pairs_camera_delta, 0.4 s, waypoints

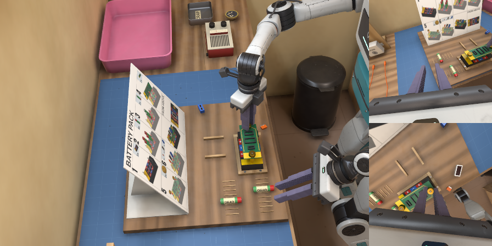R 209 2 1515, 9 66 75, 64 -61 46, 19. L 258 185 1241, -66 37 65, 20 -75 64, 30. Base. Camera 1266, -9 -66 -75

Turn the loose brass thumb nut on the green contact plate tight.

R: position x=+0 y=+0 z=+0 rotation rx=+4.8 ry=+34.7 rz=+39.4 grip=-19 | L: position x=+0 y=+0 z=+0 | base forward=+0 left=+0 turn_left=+0.0
